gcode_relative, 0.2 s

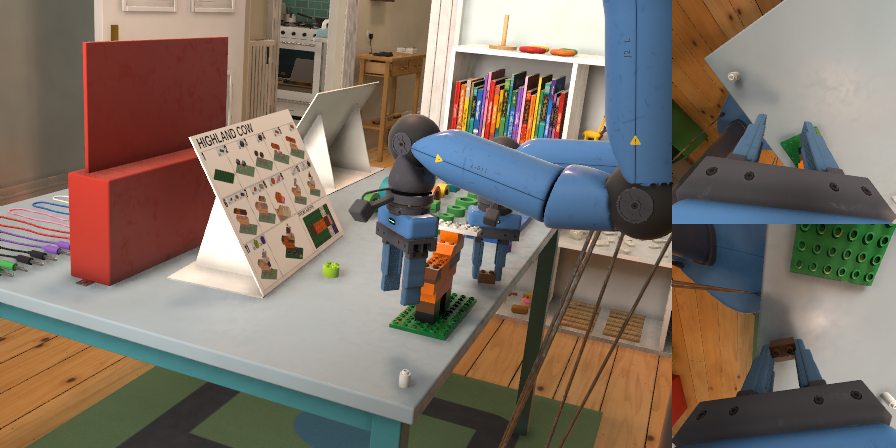R 290 -189 28, 0 0 -100, 93 38 0, 31. L 321 180 102, 0 0 -100, 79 -61 0, 49. Base. Camera -66 1207 520, 42 -86 -29, -89 -46 7

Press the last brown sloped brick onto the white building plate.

T1 G91 G1 X-0.1 Y-0.1 Z13.6 A0.0 B0.0 C0.0 S0.4
